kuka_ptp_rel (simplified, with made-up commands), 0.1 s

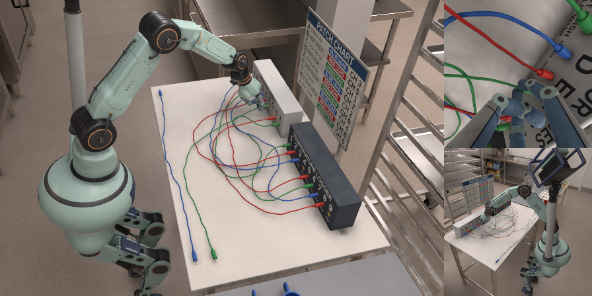R joints -19 29 92 -25 27 38, 590 176 52, 42 0 -91, 91 0 42, 15, tips 0 28 101, 9 3 148, -8 3 148. Torso joints 222. Base. Camera 131 -1050 1037, 18 71 -68, 97 -24 0

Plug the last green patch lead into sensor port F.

PTP_REL {A1 0.02, A2 0.06, A3 -0.32, A4 0.23, A5 0.23, A6 -0.27}
GRIP(11.8)
